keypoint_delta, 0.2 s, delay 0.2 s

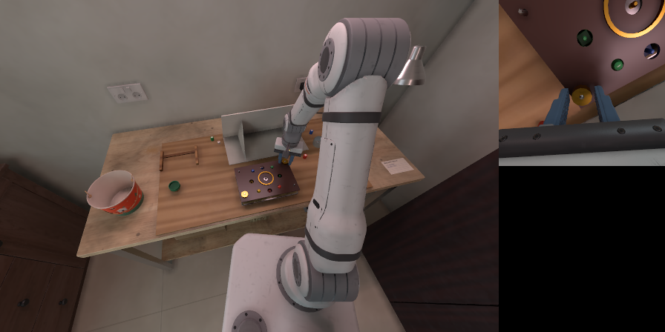R 162 653 501, 0 100 0, -97 0 25, 35. Base. Head 5 54. Camera 1543, 0 81 59, 100 0 0

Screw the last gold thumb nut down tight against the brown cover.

R500499500466501509534500491 B500500500 E500500
